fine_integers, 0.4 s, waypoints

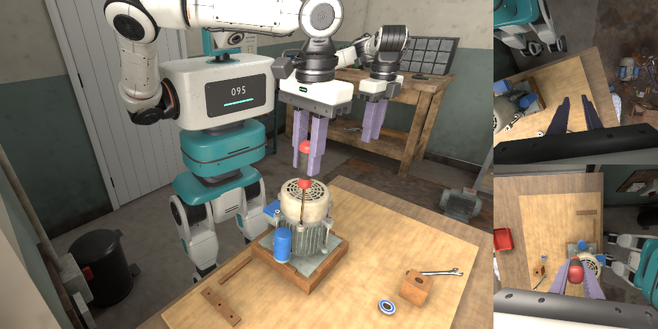R 482 -60 329, 0 0 -100, -100 1 0, 29. L 400 289 270, 0 0 -100, 0 100 0, 30. Base. Camera 808 -420 597, -73 49 -49, 57 82 -2
48216,-6037,32867,-22095,22331,-28,2861,39966,28891,26960,-70,-31400,-20,2968,0,0,0

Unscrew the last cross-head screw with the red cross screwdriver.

48311,-6045,32696,-25846,17845,-24,33,39969,28859,26974,-68,-31401,-21,2968,2,1,0
